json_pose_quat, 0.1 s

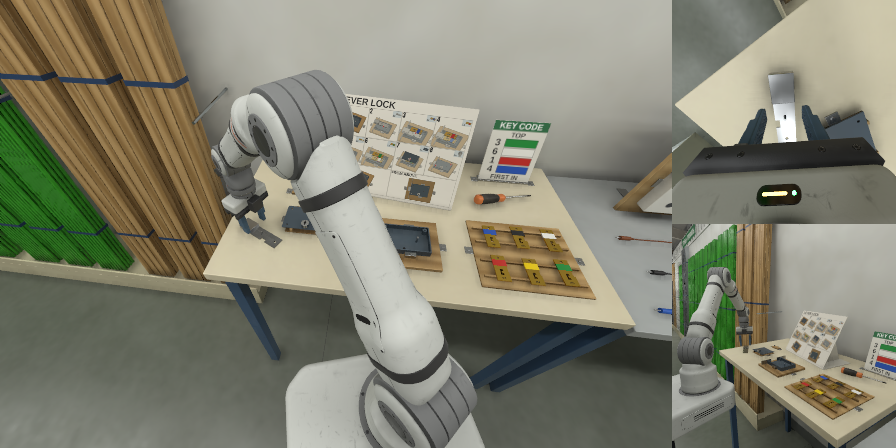R 557 286 922, 1 0 -100, 73 -69 1, 50. Base. Camera 1 137 1506, 66 -11 -75, -16 -99 0
{"arm": {"position": [0.557, 0.286, 0.922], "rotation": [0.003, 0.918, 0.396, 0.004], "gripper": 0.050}, "base": [0.000, 0.000, 0.000]}

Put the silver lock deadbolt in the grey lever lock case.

{"arm": {"position": [0.557, 0.286, 0.911]}}
